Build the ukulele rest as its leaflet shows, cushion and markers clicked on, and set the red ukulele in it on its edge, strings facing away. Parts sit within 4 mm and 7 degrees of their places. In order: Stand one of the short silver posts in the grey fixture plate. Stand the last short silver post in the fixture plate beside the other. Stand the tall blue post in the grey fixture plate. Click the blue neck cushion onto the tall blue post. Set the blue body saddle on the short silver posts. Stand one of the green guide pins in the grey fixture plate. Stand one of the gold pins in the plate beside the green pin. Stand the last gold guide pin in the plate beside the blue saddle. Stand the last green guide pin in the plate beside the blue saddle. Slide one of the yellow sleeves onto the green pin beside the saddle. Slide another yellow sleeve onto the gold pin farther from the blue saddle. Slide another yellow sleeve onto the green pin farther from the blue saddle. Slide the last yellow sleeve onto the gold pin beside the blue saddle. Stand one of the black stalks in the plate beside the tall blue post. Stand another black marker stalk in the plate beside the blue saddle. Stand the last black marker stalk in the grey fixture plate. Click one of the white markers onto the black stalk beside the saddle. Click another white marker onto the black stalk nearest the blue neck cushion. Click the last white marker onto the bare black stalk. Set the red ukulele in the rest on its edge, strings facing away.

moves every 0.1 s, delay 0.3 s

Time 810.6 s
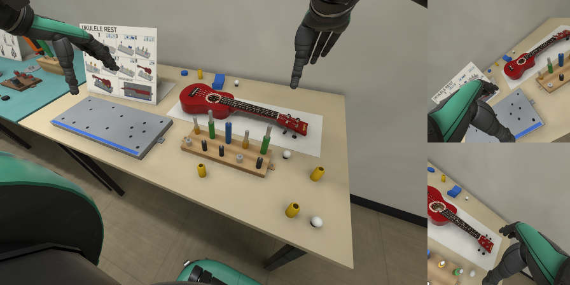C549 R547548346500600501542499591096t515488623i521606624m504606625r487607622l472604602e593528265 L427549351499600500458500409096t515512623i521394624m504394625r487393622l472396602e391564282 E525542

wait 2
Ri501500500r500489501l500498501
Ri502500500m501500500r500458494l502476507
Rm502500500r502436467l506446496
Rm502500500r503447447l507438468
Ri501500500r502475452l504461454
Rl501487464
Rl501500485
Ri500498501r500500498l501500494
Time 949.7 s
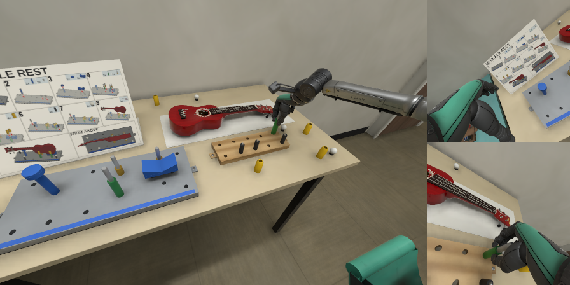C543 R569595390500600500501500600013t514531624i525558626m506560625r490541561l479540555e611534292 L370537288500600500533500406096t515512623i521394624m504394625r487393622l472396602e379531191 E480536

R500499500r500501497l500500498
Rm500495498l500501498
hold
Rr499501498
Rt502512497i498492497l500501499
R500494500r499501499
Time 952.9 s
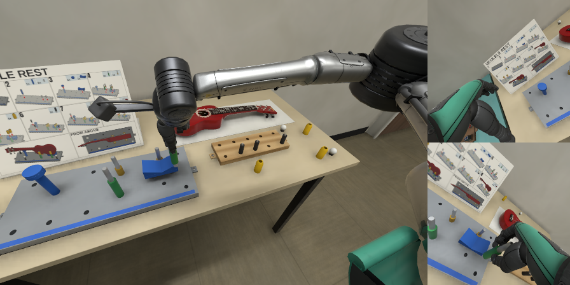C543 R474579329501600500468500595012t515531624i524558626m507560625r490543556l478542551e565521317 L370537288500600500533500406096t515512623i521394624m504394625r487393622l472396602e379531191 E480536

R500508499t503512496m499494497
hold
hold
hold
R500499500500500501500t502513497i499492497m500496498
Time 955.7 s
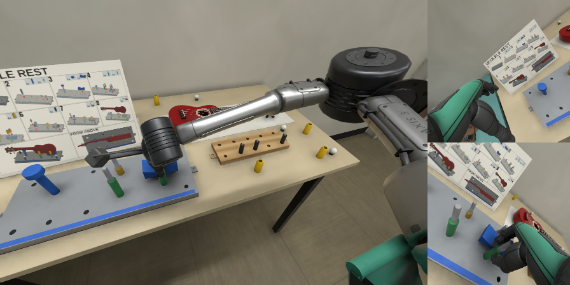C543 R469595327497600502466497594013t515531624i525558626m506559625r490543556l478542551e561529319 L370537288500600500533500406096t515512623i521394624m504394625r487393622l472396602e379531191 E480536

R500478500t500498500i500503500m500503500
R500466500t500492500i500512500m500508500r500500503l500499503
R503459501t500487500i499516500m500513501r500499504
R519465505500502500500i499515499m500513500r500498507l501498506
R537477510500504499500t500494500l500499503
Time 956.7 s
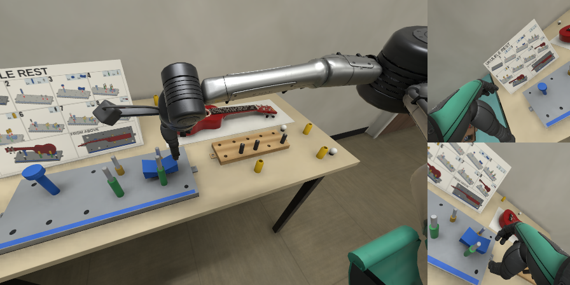C543 R486576331497600501471498596046t515516624i524578625m506577625r490541563l478540556e583522312 L370537288500600500533500406096t515512623i521394624m504394625r487393622l472396602e379531191 E480536

R552508514499507499500r500499501
R552507514500506499500
R553507514500506499500l501500501
R553507514500507499500
R552507514500507499500
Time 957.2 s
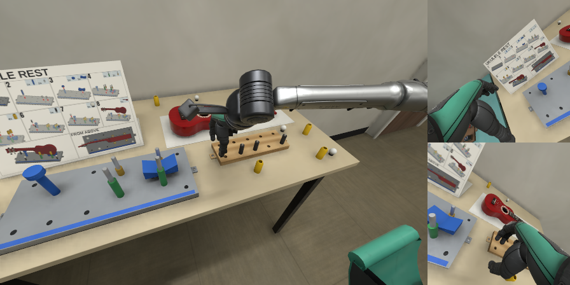C543 R514580338497600501482498598046t515516624i524578625m506577625r490540566l478539559e607529296 L370538288500600500533500406096t515512623i521394624m504394625r487393622l472396602e379531191 E480536

R552507514499507499500
R553507514499507499500
R552507514500507500500
R552507514500507500500e511509468
R553507514500506499500e508510471
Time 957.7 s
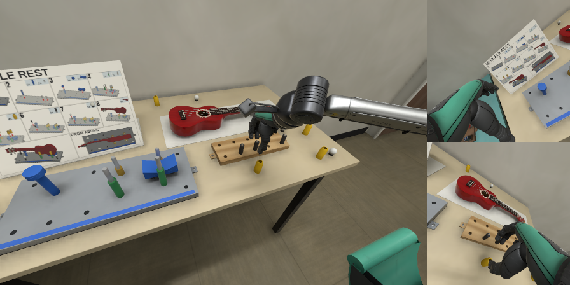C543 R543584346499600500494499600046t515516624i524578625m506577625r490540566l479539560e621535276 L370538288500600500533500406096t515512623i521394624m504394625r487393622l472396602e379531191 E480536

R553507514500506499500e507509474
R552507514500506499500e505506479
R552508513500506499500e503504483
R553508514500506500500e502503487
R552508514500506500500e502502489
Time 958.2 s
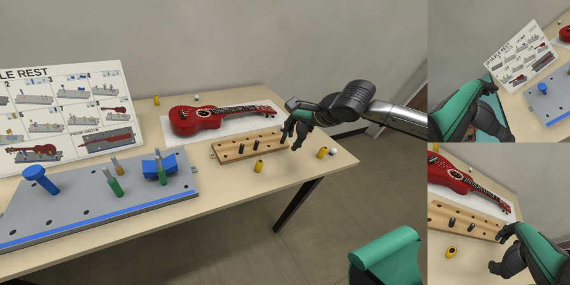C543 R575589354499600500507500600046t515516624i524578625m506577625r490540566l479539560e626540261 L370537288500600500533500406096t515512623i521394624m504394625r487393622l472396602e379531191 E480536

R550512513500505499500e501502493
R546515512500504499500e500501497
R533517509
R518516505501502500500
R507511501
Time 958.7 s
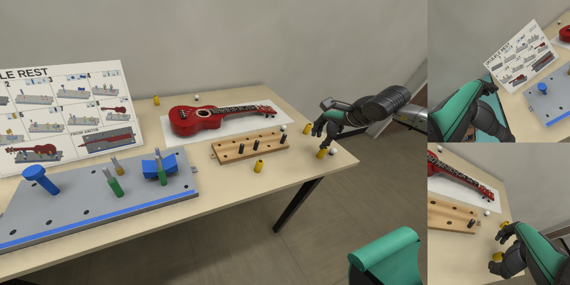C543 R601594360500600499516501599046t515516624i524578625m506577625r490540566l479539560e626541256 L370537288500600500533500406096t515512623i521394624m504394625r487393622l472396602e379531191 E480536

hold
R500500500
hold
R500501500t500503500i500498500m500498500
R500511501500500499500t500505500i500495500m500495500
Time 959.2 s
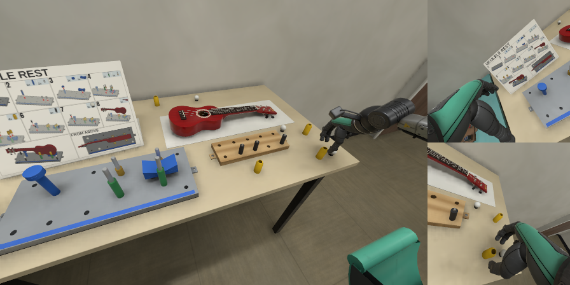C543 R608600362499600500518500598046t515516624i524578625m506577625r490540566l479539560e626541256 L370538288500600500533500406096t515512623i521394624m504394625r487393622l472396602e379531191 E480536

R501521501
R501523501t500504500i500496500m500495500
R501520500t500504500i500496500m500495500
R500512499
Rt500504500i500496500m500495500
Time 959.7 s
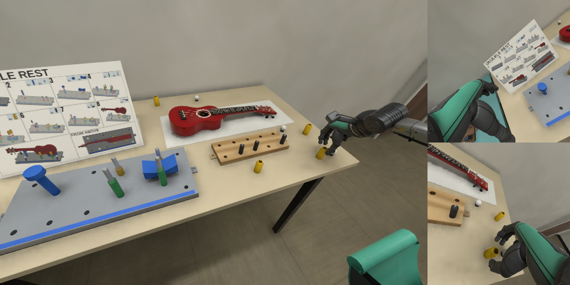C543 R608607363500600500518500598037t515521624i524573625m506572625r490540566l479539560e626540258 L370538288500600500533500406096t515512623i521394624m504394625r487393622l472396602e379531191 E480536

Rt500504500i500497500m500495500
Rt500504500i500497500
Rt500504500i500497500m501495500
Rt500504500i500497500m501495500
Rt500504500i500496500m500495500
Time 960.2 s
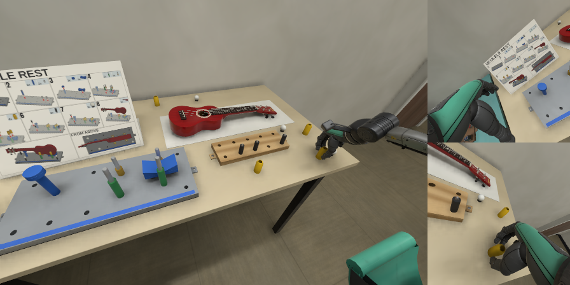C543 R608610363500600500518500598025t515527624i524568625m506565625r490540566l479539560e626540259 L370538288500600500533500406096t515512623i521394624m504394625r487393622l472396602e379531191 E480536

Rt500499500m500501500
Ri500496501
Ri500496500
Ri500495500
Ri500494500
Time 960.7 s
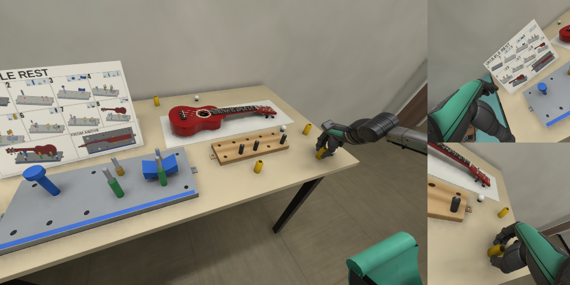C543 R608610363500600500518500598020t515528625i524563625m506563626r490540566l479539560e626540259 L370538288500600500533500406096t515512623i521394624m504394625r487393622l472396602e379531191 E480536

Rt500506499i499498499m500498499
Rt500508498m500497499r500500498l500500498
Rr500500497
Rt501507499i500497499m500497499l500500497
Rt501507499i499495499m499496499r500500497
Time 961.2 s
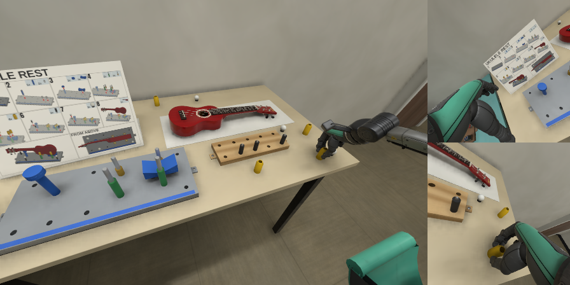C543 R608610363500600500518500598019t515528624i524560626m507563625r490540566l479539560e626540259 L370538288500600500533500406096t515512623i521394624m504394625r487393622l472396602e379531191 E480536

Rt501508499i499494499m499495499r500500497l501500498
Rt501508498l501501498
Rr500500497l501501498
Rl500500498
R500498500
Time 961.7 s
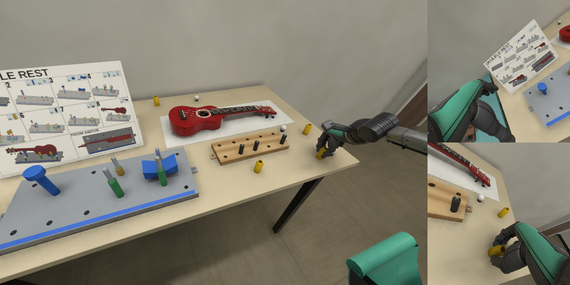C543 R608610363500600500518500598017t515529625i524560626m506562625r490540561l479540556e626540259 L370538288500600500533500406096t515512623i521394624m504394625r487393622l472396602e379531191 E480536

R496489499500499500500r500501498l500500498
R488480497e501502494
R474477493500498500500e500504496
R460477490499496500500m500496498r499501499l500501499e500502500
R452480487499495500500t501510498e500499503
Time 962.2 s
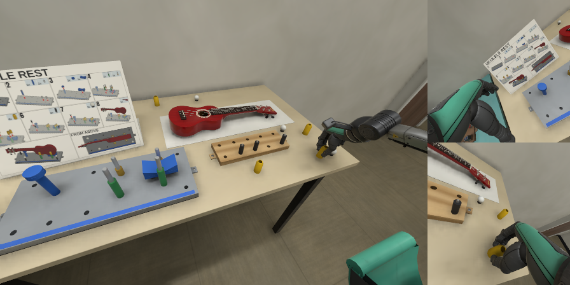C543 R606606362500600500517500598017t515529624i523560626m506562625r491540558l479540553e626540257 L370538288500600500533500406096t515512623i521394624m504394625r487393622l472396602e379531191 E480536

R450484486500495500500t501511497i499494498m500495498l500501499e499499506
R449486486500495500500t501512497r500501499l500501499
R449486486499494500500
R449487486499494501500m500495498r500501499
R449487487500494501500t500511497r500501499
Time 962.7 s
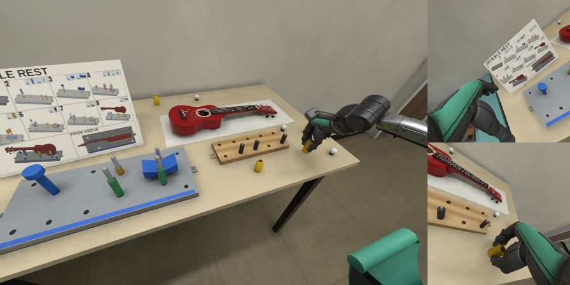C543 R581595355501600500509499600016t515529624i523560626m506562625r490541557l478541552e626540259 L370537288500600500533500406096t515512623i521394624m504394625r487393622l472396602e379531191 E480536

R449487487500494500500
R449487486499493500500
R449487486499493500500
R449487486500494501500
R449487486500494501500e482487536
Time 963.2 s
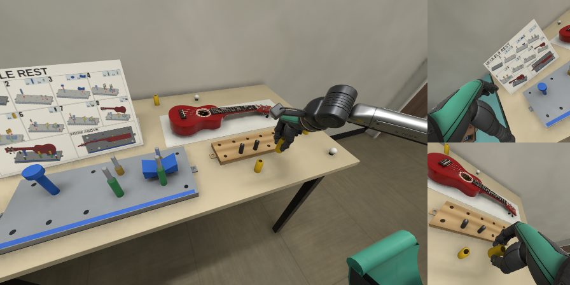C543 R550587347501600500496500600016t514530624i523560626m506562625r490543556l478542551e622536272 L370537288500600500533500406096t515512623i521394624m504394625r487393622l472396602e379531191 E480536

R450486486500493500500e478484536
R450486487500493500500e474483536
R449487486499493500500
R449486487499494500500
R449486487500494501500
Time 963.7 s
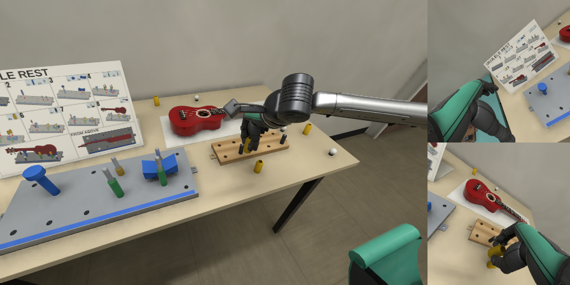C543 R525581341501600500485500599016t514530624i523560626m506562625r490543556l478542551e611530292 L370537288500600500533500406096t515512623i521394624m504394625r487393622l472396602e379531191 E480536

R449487486500494501500
R450487486500494500500t501509498i499495498e456482526
R450486486500495500500t501508498i499496498m500496498
R449487486500495501500
R450491487500496501500
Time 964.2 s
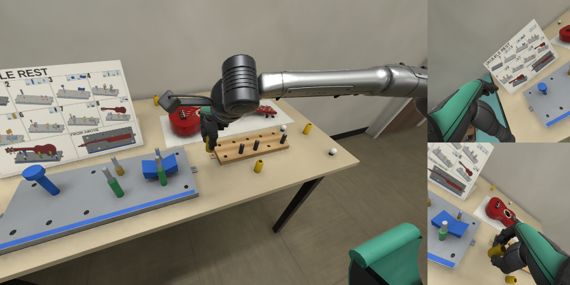C543 R497574333501600500474501597016t514529624i523560625m506562625r490543556l478542551e589521309 L370537288500600500533500406096t515512623i521394624m504394625r487393622l472396602e379531191 E480536

R454496488500496501500t501510498i500495499
R466504491t501511497m500495498
R480510494500498501500t501512497i499494499
R492508497t501511497i499494498
Rt501507498i499496498m500496498
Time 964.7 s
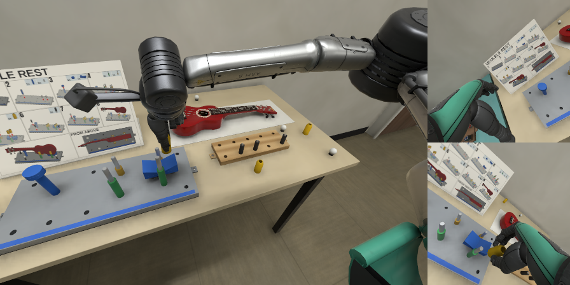C543 R472571327500600499467501594017t515529624i524560625m506562625r490543556l478542551e566517316 L370537288500600500533500406096t515512623i521394624m504394625r487393622l472396602e379531191 E480536

hold
Rt501508498i499496499m500496499
Rm500497499
R499500500501500499500
R498500500
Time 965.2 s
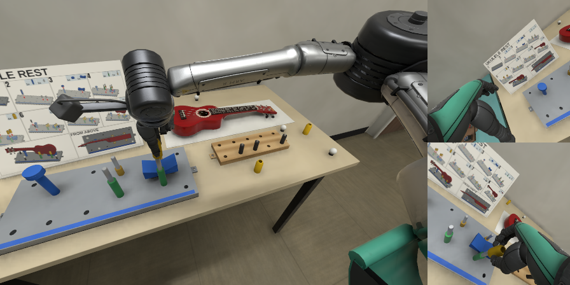C543 R470573326500600499466501594017t515529624i524560625m506562625r490543556l478542551e563518317 L370537288500600500533500406096t515512623i521394624m504394625r487393622l472396602e379531191 E480536

R497500500501500499500
R498501500
R499502500500500499500
R500504500
R500505500
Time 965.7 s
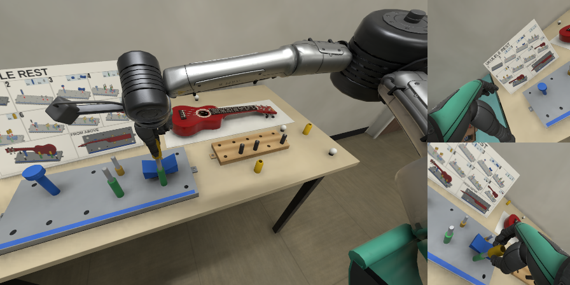C543 R469573326501600501466500594017t515529624i524560625m506562625r490543556l478542551e561517317 L370537288500600500533500406096t515512623i521394624m504394625r487393622l472396602e379531191 E480536

R500505500
R500505500
R500505500
R500505500
R500505500
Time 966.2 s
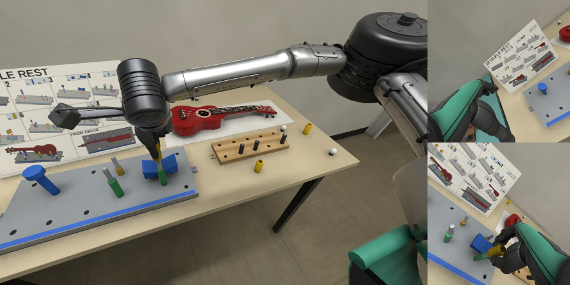C543 R469576326502600500466500594017t515529624i524560625m506562625r490543556l478542551e561519317 L370537288500600500533500406096t515512623i521394624m504394625r487393622l472396602e379531191 E480536

R500505500
R500505500
R500505500
R500505500
R500504500
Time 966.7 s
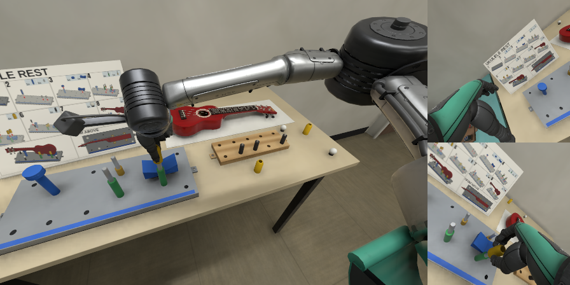C543 R469579327502600500466500594017t515529624i524560625m506562625r490543556l478542551e560520317 L370537288500600500533500406096t515512623i521394624m504394625r487393622l472396602e379531191 E480536

R500504500
R500505500
R500505500
R500505501
R500505501
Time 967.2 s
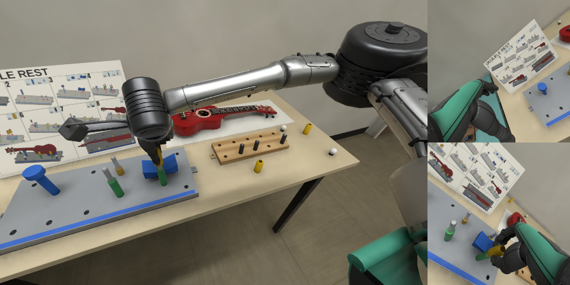C543 R468582327502600500466500594017t515529624i524560625m506562625r490543556l478542551e560521318 L370537288500600500533500406096t515512623i521394624m504394625r487393622l472396602e379531191 E480536

R500505500
R500505500
R500505500e500498500
R501505500
R500505499
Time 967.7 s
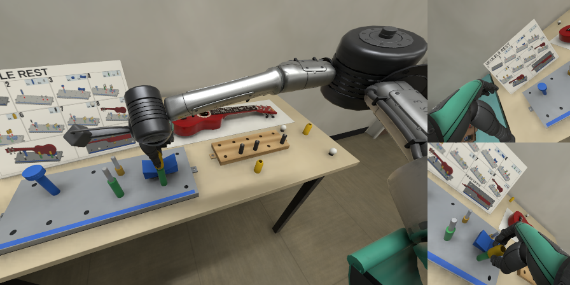C543 R468585327502600500466500594017t515529624i524560625m506562625r490543556l478542551e560522318 L370537288500600500533500406096t515512623i521394624m504394625r487393622l472396602e379531191 E480536

R500504500
R500502500
hold
Rt501510497i499495498m500495498
Rt501511497
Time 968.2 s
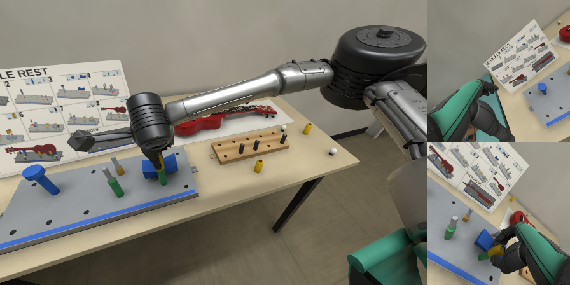C543 R468586327502600501466500594017t515529624i524560625m506562625r490543556l478542551e559522318 L370537288500600500533500406096t515512623i521394624m504394625r487393622l472396602e379531191 E480536

Rt501509498i499496499m500496499
Rt500503500i500499500m500499500
R501500500t500499500i500501500m500501500
Rt500498500i500501500m500501500
R500498500t500498500i500502500m500502500
R500489500t500498500i500503500m500503500
R501480501t500495500i500507500m500506500r500499501l500499501
R509474505500501500500t500490500i500513500m500511500r500497503l500500503
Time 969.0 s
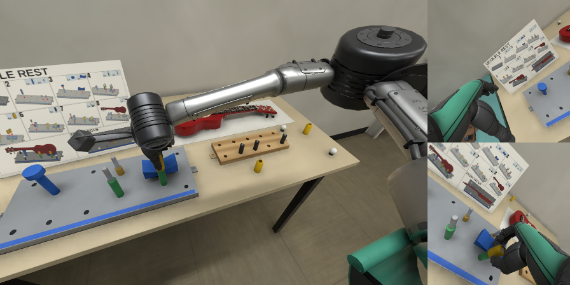C543 R469587327502600500466500594020t515527624i524561625m506563625r490543556l478542551e559522318 L370537288500600500533500406096t515512623i521394624m504394625r487393622l472396602e379531191 E480536

R520475510500502500500t500489500i500514500m500511500r500498506l500499504
R533484516500503500500t500494500m500508500l501497504
R543495521500504500500i500504500r500500503l501498505
R547502524500504500500r500500502l500500503
R547505524500504500500m500501500r500500502l500500503
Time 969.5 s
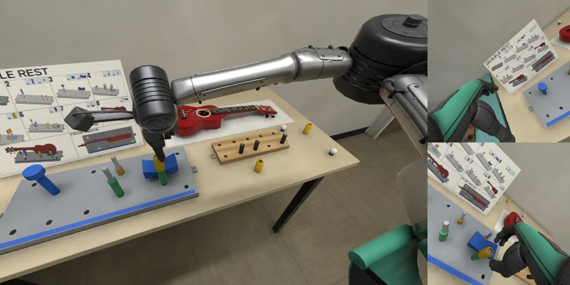C543 R477575331502600501469500595045t515516624i524576625m506576625r490540561l478540555e569518316 L370537288500600500533500406096t515512623i521394624m504394625r487393622l472396602e379531191 E480536

R547507524500505500500r500500502
R547507524500505500500r500500502
R546507523500505500500r500500502e535507479
R546507523500506499500r500500502
R547506524500506499500
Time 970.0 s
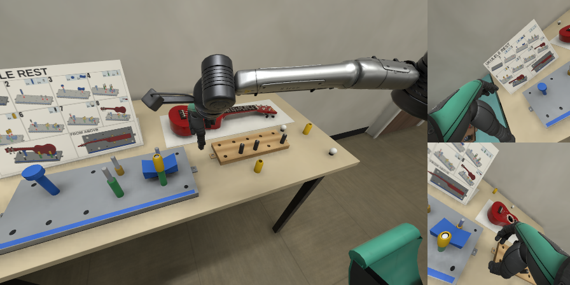C543 R500578343501600501476500597046t515516624i524577626m506577625r490540564l478539559e593524307 L370537288500600500533500406096t515512623i521394624m504394625r487393622l472396602e379531191 E480536

R547506524500506500500
R547506524500506500500
R546507524500506500500
R547507524500506500500
R547506524500506500500
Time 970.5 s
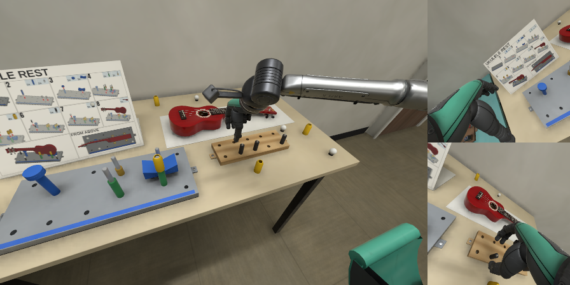C543 R526581356501600500487500599046t515516624i524577626m506577625r490540566l478539559e608529295 L370538288500600500533500406096t515512623i521394624m504394625r487393622l472396602e379531191 E480536

R546506523500506500500
R546506523501506500500
R547506524501506500500
R547506524500506500500
R546507524500506500500
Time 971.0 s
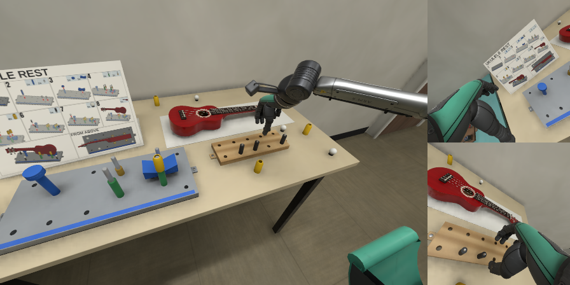C543 R551585368501600499498501600046t515516624i524577626m506577625r490540566l478539559e616533285 L370538288500600500533500406096t515512623i521394624m504394625r487393622l472396602e379531191 E480536

R547507524501505500500
R547507524501505500500
R547506524501505500500
R546506524500505500500
R546508524500505500500e496497509
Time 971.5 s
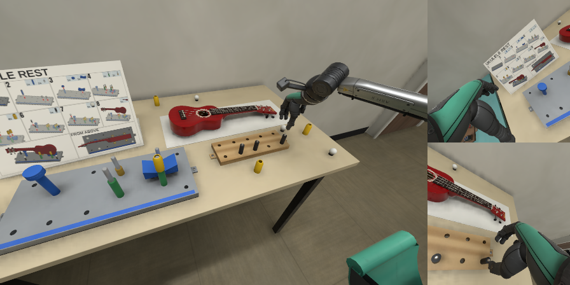C543 R577589381500600499508500600046t515516624i524577626m506577625r490540566l478539559e617535283 L370538288500600500533500406096t515512623i521394624m504394625r487393622l472396602e379531191 E480536

R544511523501504500500e493497511
R539513521501503499500
R528517513500503499500
R516517507
R506510503
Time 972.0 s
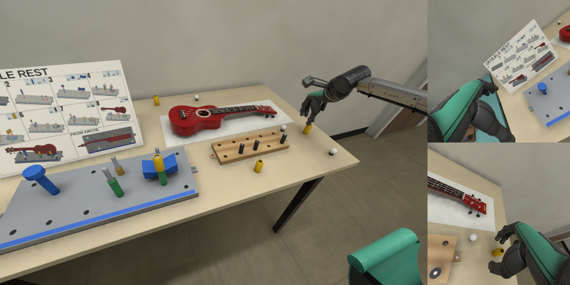C543 R602594394500600499516501599046t515516624i524577626m506577625r490540566l478539559e614534288 L370537288500600500533500406096t515512623i521394624m504394625r487393622l472396602e379531191 E480536

R501503501
R500500500501500500500
hold
hold
R501510501t500503500i500497500m500498500
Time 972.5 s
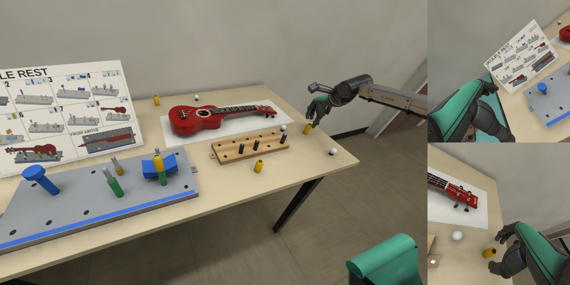C543 R608599397500600500518500598046t515516624i524577626m506577625r490540566l478539559e613535290 L370537288500600500533500406096t515512623i521394624m504394625r487393622l472396602e379531191 E480536

R502521502t500505500i500495500m500495500
R501524501t500505500i500495500
R500520500t500505500i500494500m500495500
R500511500t500505500i500495500m500495500
R500504500i500494500
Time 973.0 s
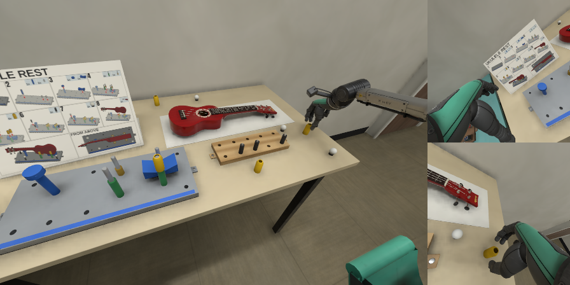C543 R609605397500600500518500598040t515519625i524574626m506574625r490540566l478539559e611536292 L370537288500600500533500406096t515512623i521394624m504394625r487393622l472396602e379531191 E480536

Rt500505500i500494500m500495500
Rt500505500i500494500m500495500
Rt500505500i500494500
Rt500505500i500494500m500495500
Rt500505500i500496500m500495500
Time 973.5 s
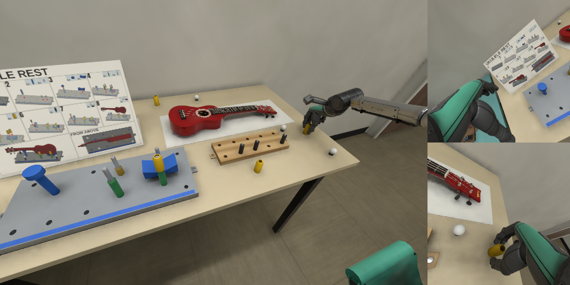C543 R609610398500600500518500598026t515526625i524565626m506568625r490540566l478539559e611537293 L370537288500600500533500406096t515512623i521394624m504394625r487393622l472396602e379531191 E480536

Rt500500499i500500499
Rt501504499i499496499m500500499
Rt501508498i499494499m500498499r500500499
Rt501511498i499493499m500498499r500500497l501500497
Ri499494498m500497499
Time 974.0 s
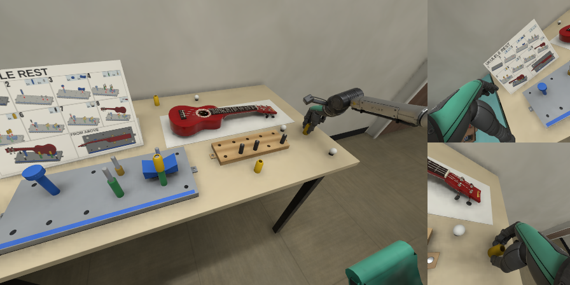C543 R609610398500600500518500598019t514528625i524561626m506562626r490540566l478539559e611537292 L370537288500600500533500406096t515512623i521394624m504394625r487393622l472396602e379531191 E480536

Rr500500497
Rm500496499r500500497l501501498
R499498500t502510497i499494498l501501498
R495489498r500500497l500501498
R487480496500499500500m499496498r500500497l500500498
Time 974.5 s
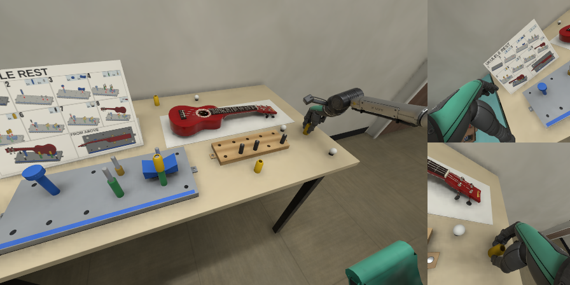C543 R609610397500600500518500598017t514530625i524560626m507562625r490540563l479539556e611537292 L370537288500600500533500406096t515512623i521394624m504394625r487393622l472396602e379531191 E480536

R472478491500497500500l500500498
R458481486500496500500
R450486484500495500500t502512497i498493498r500501498l500501498
R448490484500495500500t502513497i498492498
R448492483499495500500
